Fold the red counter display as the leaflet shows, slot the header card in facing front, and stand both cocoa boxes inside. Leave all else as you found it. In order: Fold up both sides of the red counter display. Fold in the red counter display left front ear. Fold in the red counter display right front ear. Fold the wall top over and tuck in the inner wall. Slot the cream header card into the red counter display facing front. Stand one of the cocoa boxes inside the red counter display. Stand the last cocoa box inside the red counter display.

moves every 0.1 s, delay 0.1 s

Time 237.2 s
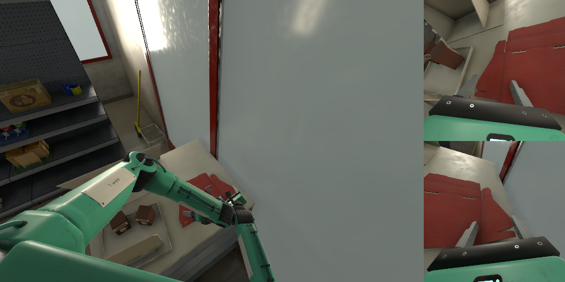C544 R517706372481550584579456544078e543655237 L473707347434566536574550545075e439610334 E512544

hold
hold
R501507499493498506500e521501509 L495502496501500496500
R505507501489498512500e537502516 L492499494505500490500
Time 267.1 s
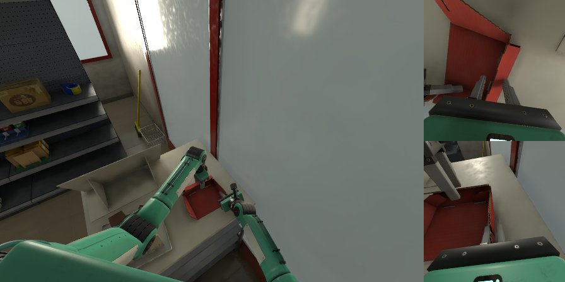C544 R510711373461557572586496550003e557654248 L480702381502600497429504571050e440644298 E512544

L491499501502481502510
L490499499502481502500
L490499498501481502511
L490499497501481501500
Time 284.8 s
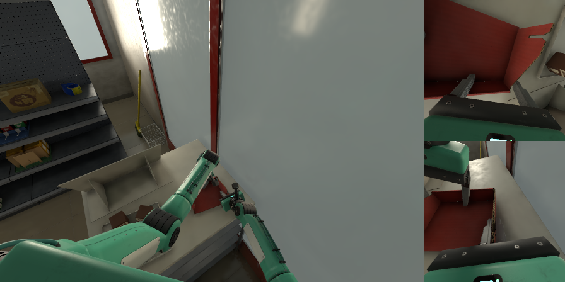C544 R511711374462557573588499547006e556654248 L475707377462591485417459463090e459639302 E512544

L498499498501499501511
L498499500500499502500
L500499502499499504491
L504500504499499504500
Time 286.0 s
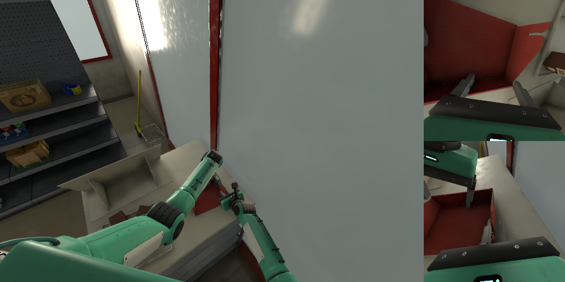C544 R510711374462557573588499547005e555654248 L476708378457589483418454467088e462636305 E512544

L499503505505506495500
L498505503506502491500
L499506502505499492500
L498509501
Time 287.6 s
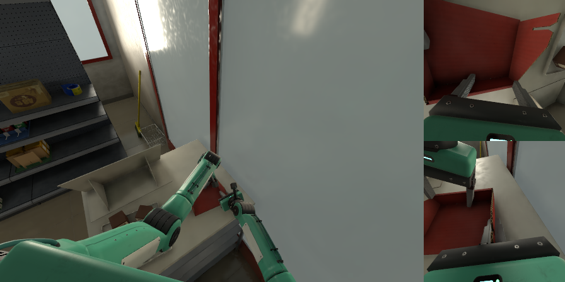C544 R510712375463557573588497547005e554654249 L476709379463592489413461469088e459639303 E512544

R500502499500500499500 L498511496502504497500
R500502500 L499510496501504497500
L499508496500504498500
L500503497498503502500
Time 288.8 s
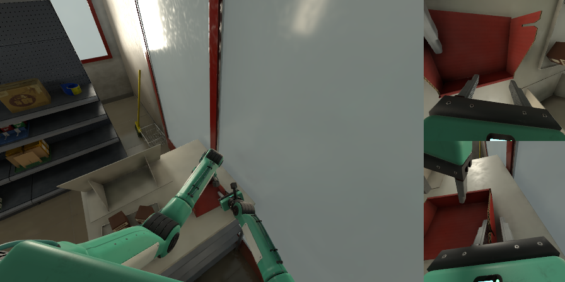C544 R510711374463557573588497547030e554654247 L478697377465594495411465472069e457644294 E512544

R501481496e500502493 L492464484507492487500
R503463493e492503484 L486472478506487489495
R508456484500499501500e497505476 L482477474506484489500
R512458474499498502500e510505473 L481478473506484489500
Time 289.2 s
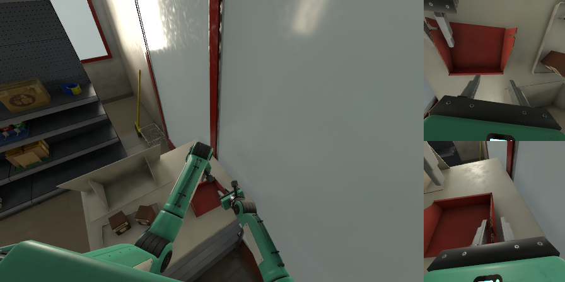C544 R512699371462558573588497548030e553655240 L473682369485599502412487455064e453650282 E512544

R516465467500497502500 L481479473505485490500
R518471464501496503500 L482479474505485490495
R520480460503496504500 L482480475505484489500
R521485457504496504500 L481481475505484489500
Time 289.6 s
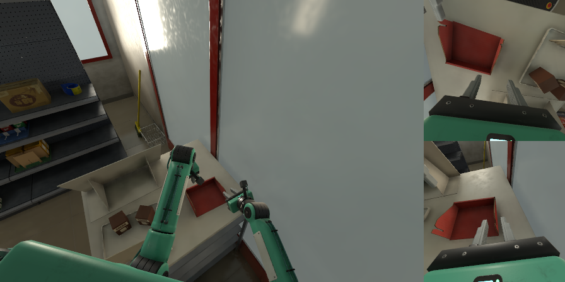C544 R519687357457555571585500552030e562657226 L465673359500600508423505436059e453654269 E512544

R521488454505496503500e541497457 L480485474504485489500e502505473
R521488453506496503500e544493458 L481490474502486489495
R521489454506496504500 L481495474500486488500
R520489458505496504500 L481498474499485487500e501502476
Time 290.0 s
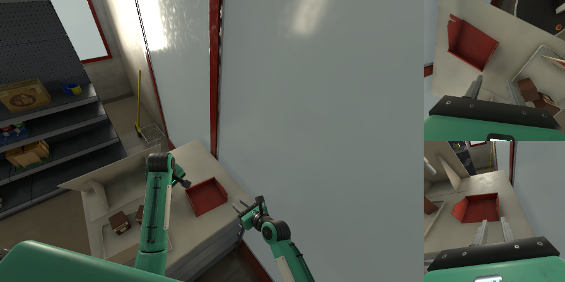C544 R527682341451549573583499556030e579654208 L458668350512598513438518424054e455655258 E512544

R513493473 L481499474499485487500e488503474
R505497489502499501500 L480499475499486487495e478504473
L479500475499486487500e476503471
R498500500500500500500 L479500475499486487500e476502469
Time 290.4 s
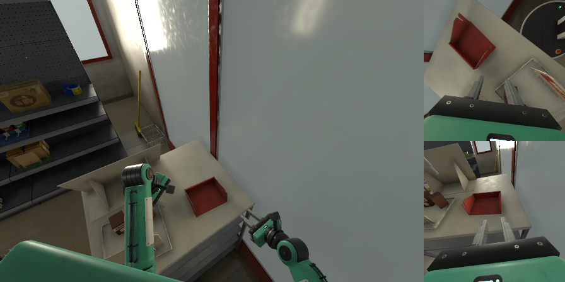C544 R531680331448544573581500558030e586651202 L450668340527595516460527412049e448656247 E512544

R499500500 L480499474499486487500e476500466
L481498474500486487495e476498465
L481498474500485486500e477495463
L481499475499485486500e476493462
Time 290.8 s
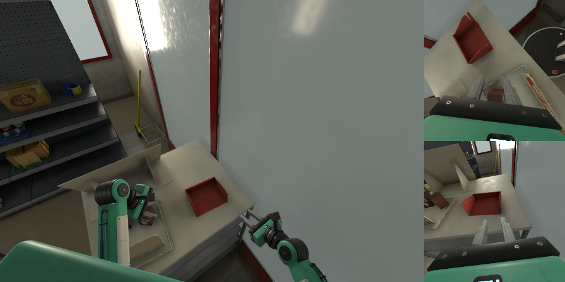C544 R531680332448544573581500558030e586651202 L442668329541588523484532406044e439656232 E512544

L480499475498487486500e475491463
L480500474496488486495e482490466
L480500474495488485500e483489468
L481501474494489485500e488489471
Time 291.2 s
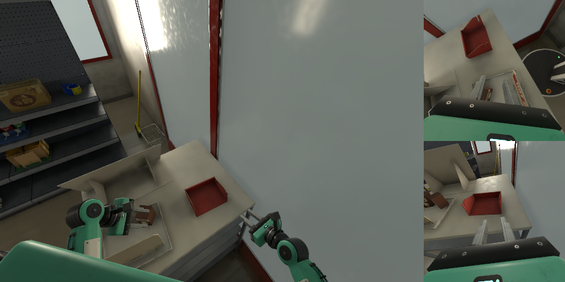C544 R532680332448544573581500558030e586651203 L434667319553580529509528405039e430652217 E512544

L481502473494490485500e491489474
L481501474494490485495e488487472
L480501474494489485500e491488474
L479501474494489485500
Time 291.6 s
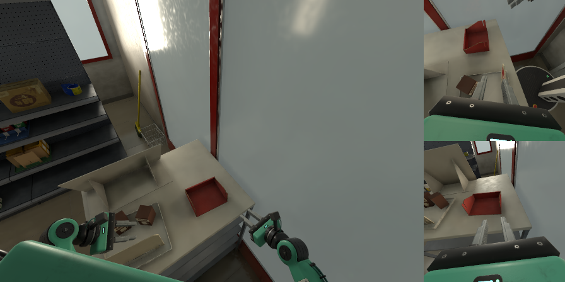C544 R532681332448544573581500558030e586651203 L426668309565570531528516405034e426647206 E512544

L480501474494490485500e501491481
L482500476495491486500e491486478
L489500484496494491500e489488483
L495500493498497496497e494495492
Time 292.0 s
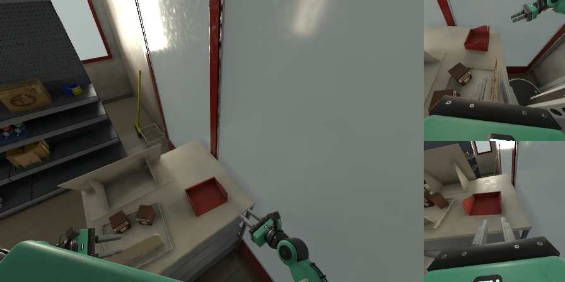C544 R532681332448544573581500558030e586651203 L418668299573558536543501410034e424642198 E512544

hold
hold
hold
hold
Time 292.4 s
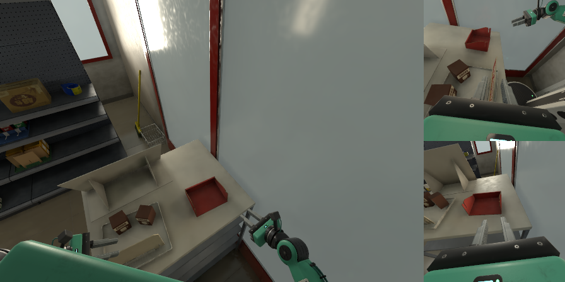C544 R532680332448544573581500558030e586651203 L418668299574557537545500411031e424642198 E512544

hold
hold
L502521498500499500500
L504540497500498500496
L504536497
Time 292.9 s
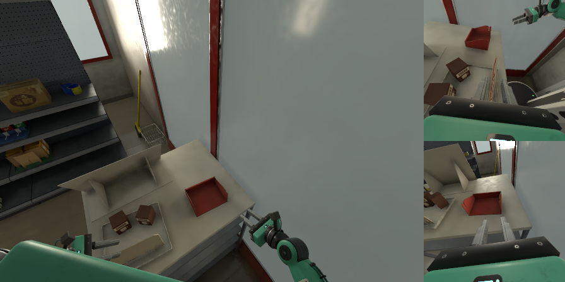C544 R532680332448544573581500558030e586651203 L419676298573557537546500411031e426642198 E512544

L501518498
hold
L500501499
hold
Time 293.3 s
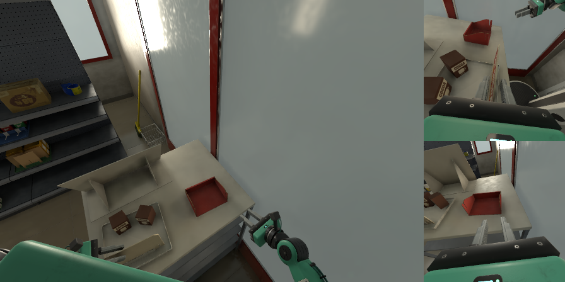C544 R532680332448544573581500558030e586651203 L419681298573557538546500411027e427642198 E512544

L500499499500500500473
hold
hold
hold
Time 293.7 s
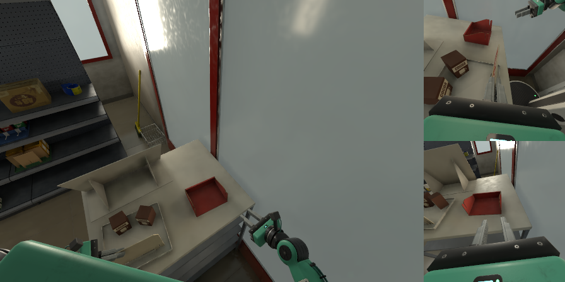C544 R532680332448544573581500558030e586651203 L419681298573557538546500411002e427642198 E512544

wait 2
L500477499500500500500
L500454499e495496496
L502444500e493496497
L506448503e492499501
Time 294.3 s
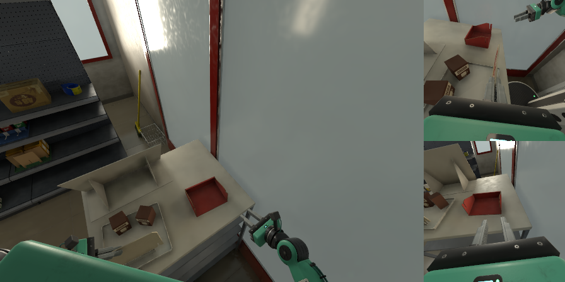C544 R532681332448544573581500558030e586651203 L419667298573557538546500411002e425641197 E512544

L516459512
L527473522
L537484530
L542491533
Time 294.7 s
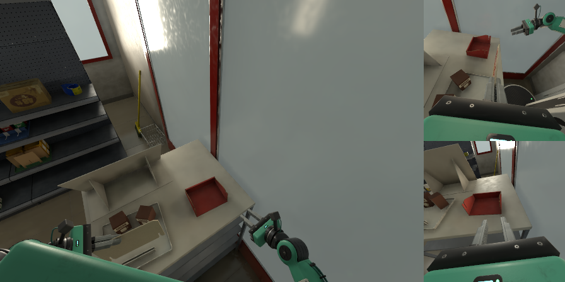C544 R532680332448544573581500558030e586651203 L427655304573557538546500411002e425644202 E512544

L545495534e517516529
L545498534e520516531
L544499534e520515532
L544499534e520513532
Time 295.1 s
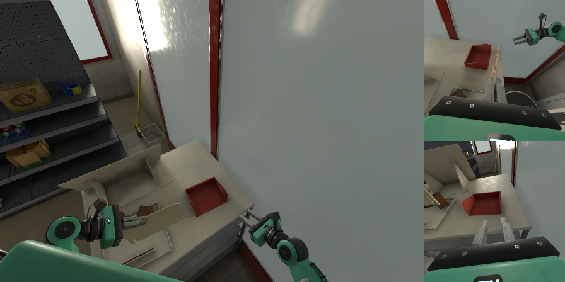C544 R532681332448544573581500558030e586651203 L445654319573557538546500411002e432651215 E512544

L544499533e520511533
L544499533e521509533
L544499533500501500500e522507534
L544499533e523505534
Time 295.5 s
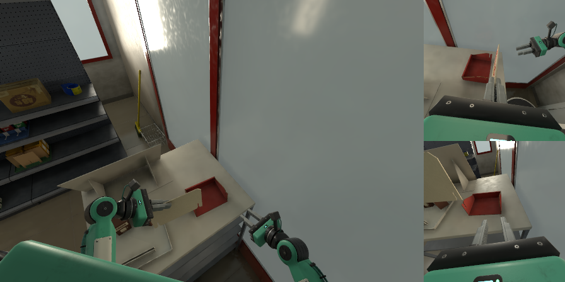C544 R532680332448544573581500558030e586651203 L464654333573557538546500411002e441655229 E512544

L543503533
L543506533
L543509533
L540510531
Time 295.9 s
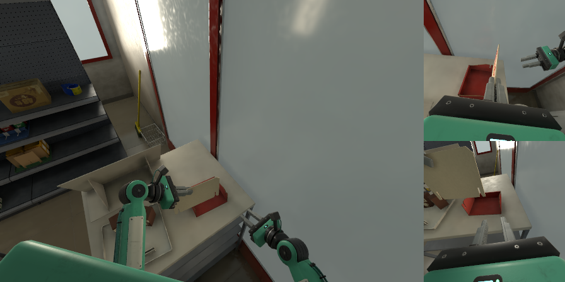C544 R531681332448544573581500558030e586651202 L482656347574557537545499411002e450656241 E512544

L524507519
L508503506
hold
L498499497501500500500
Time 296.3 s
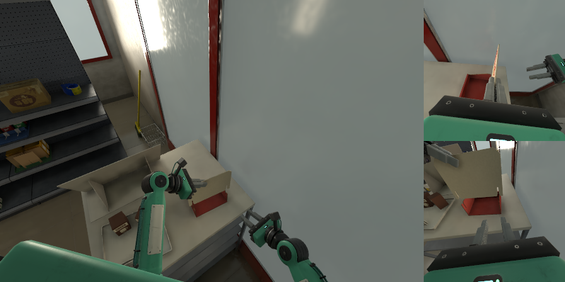C544 R531681331448544573581500558030e586651202 L491658354573557537545499411002e454656245 E512544

hold
L499501499
L500506500500499500500
L501512499500498500500e492502494
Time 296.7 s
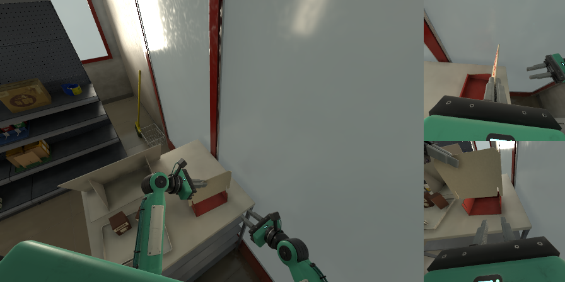C544 R531681332448544573581500558030e586651202 L491659354573557537545500411002e454656245 E512544

L501518498e482503493
L499521498e484502494
L499526499e492500494
L499530500
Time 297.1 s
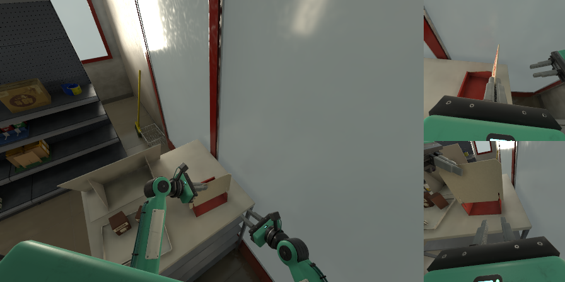C544 R531680332448544573581500558030e586651202 L491667354573557538547500412002e449656242 E512544

L500531499
L500528499
L499522499
L499515499
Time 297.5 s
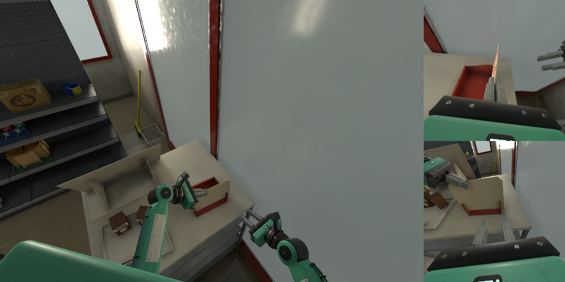C544 R531681332448544573581500558030e586651202 L491680354573557539547500412002e448656240 E512544

L499507498
hold
hold
hold
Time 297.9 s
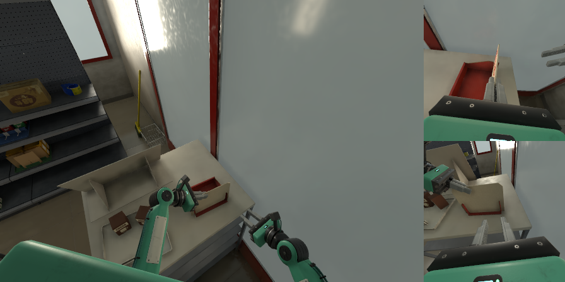C544 R531681332448544573581500558030e586651202 L491682354573557539547501412002e448656240 E512544

L499501499499500500526
hold
hold
L500498499
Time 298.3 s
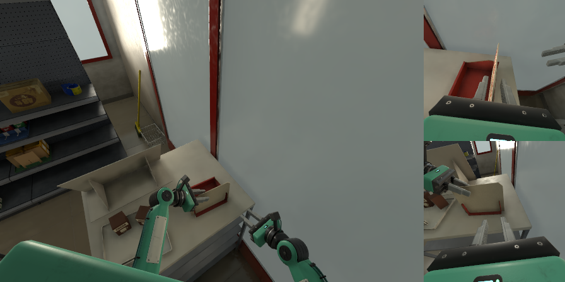C544 R531681332448544573581500558030e586651202 L491682354573557538547500412028e448656240 E512544

L499487499
L496469498
L484462495500499500514
L468470492500498500500
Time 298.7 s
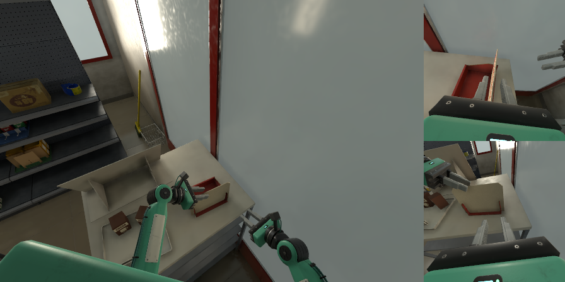C544 R531681332448544573581500558030e586651202 L488673353572557539547500412038e447656240 E512544

L455482488500498500519
L447489487500497500500
L444494486500497501503
L444499486499497501500
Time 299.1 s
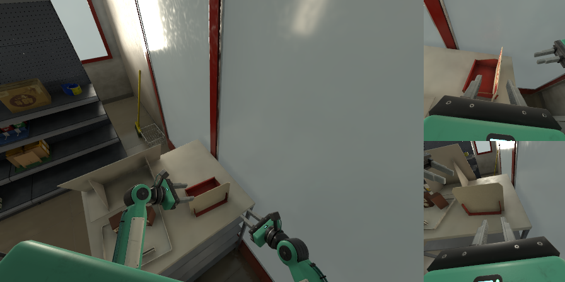C544 R532681332448544573581500558030e586651202 L465667348570558542551500414060e437656235 E512544

L445503486499497501500
L446505486
L445506486500498501500
L445506486500497501500
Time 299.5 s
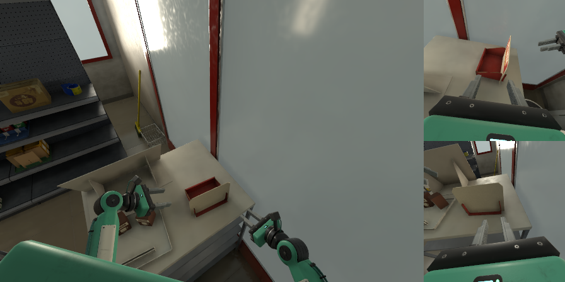C544 R532681332448544573581500558030e586651202 L445669343568559543554500416060e426654230 E512544

L445507485500496501500
L446508485499497501500
L447512486499497501506
L449518487
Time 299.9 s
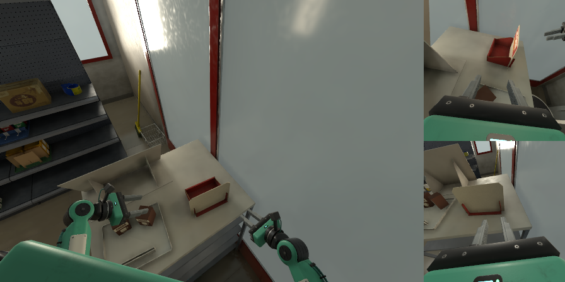C544 R532681332448544573581500558030e586651203 L420674337565560546558500419066e416651225 E512544

L451524487500497500505
L452526487500497501500
L453527487500497501505
L452527487499498501500
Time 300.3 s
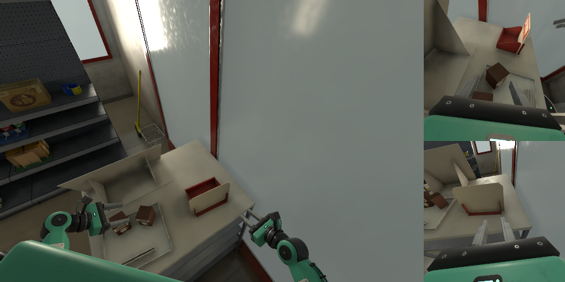C544 R532681332448544573581500558030e586651203 L403683333563560548561500420076e409649223 E512544

L463522490499498501500
L481511494
hold
hold
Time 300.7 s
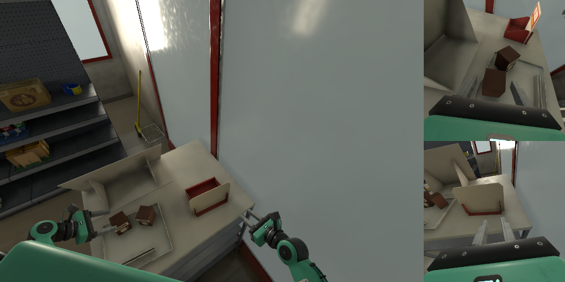C544 R532681332448545573581500558030e587651203 L393689330562561549562500422076e406648223 E512544

hold
hold
L512516507500501500497
L522531513e515509516
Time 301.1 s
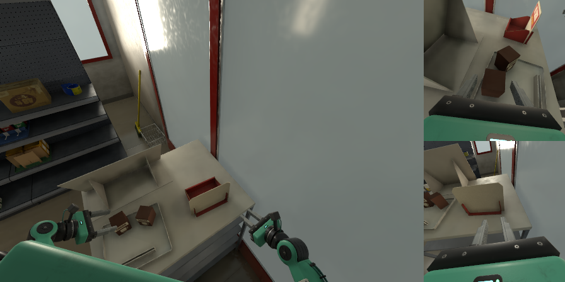C544 R532681332448544573581500558030e586651203 L394692331562561548562500421075e406649224 E512544

L521531513500501500497
L512519507500500500497
L504508502500500500497
L501502499500500500497
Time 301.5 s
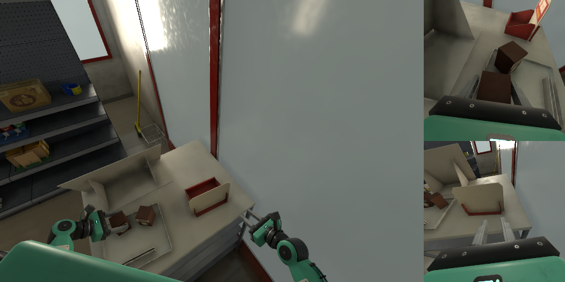C544 R532681332448544573581500558030e586651202 L400701335563561548561499421067e410651228 E512544

L500499498501500501497
L500499499500500501497
L501499499500500500497
L501498499500500500497
